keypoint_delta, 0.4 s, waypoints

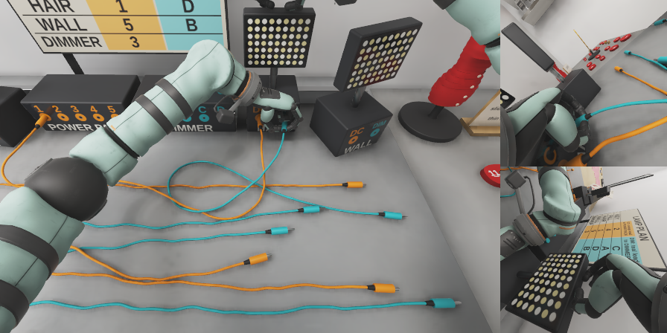R 52 162 474, 15 82 56, -96 -1 26, 8, tips 15 25 90, 15 54 92, 5 37 62. L 76 366 380, 26 96 -5, -96 26 -13, 0, tips 11 -30 89, 16 -47 91, 6 -38 53. Base. Head 0 34. Camera 1203, 0 79 61, 100 0 0

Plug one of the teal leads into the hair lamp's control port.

R499507503506501497497502500t504498501i500504501m500500500 L501500503498501502498501502t508479487i505520484m500500500 B500500500 E499499
